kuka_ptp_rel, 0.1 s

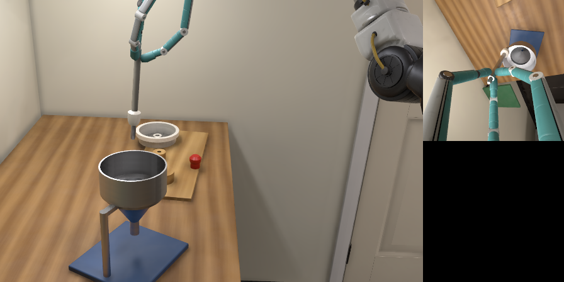R joints 19 135 -2 102 -60 72 98, 481 -457 394, 36 -21 -91, 1 98 -22, 8, tips 0 -10 199, 8 5 199, -9 6 200. Torso joints 266. Base. Camera 849 322 617, -51 -75 -41, -84 55 5

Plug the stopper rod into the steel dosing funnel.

PTP_REL {A1 -2.46, A2 -0.86, A3 2.01, A4 1.07, A5 -1.50, A6 -1.16, A7 2.01}
GRIP(0.0)
